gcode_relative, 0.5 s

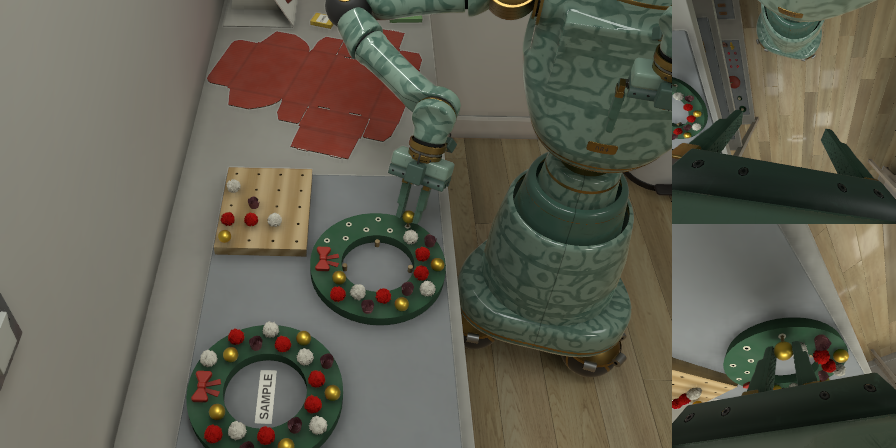R 418 -344 68, 42 -8 -91, 20 98 0, 24. L 348 28 311, 0 0 -100, 0 100 0, 110. Base. Camera 1392 -209 1105, -65 -19 -74, -28 96 0

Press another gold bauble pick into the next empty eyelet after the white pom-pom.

T1 G91 G1 X-0.2 Y-0.2 Z-30.3 A0.0 B0.0 C0.0 S18.1
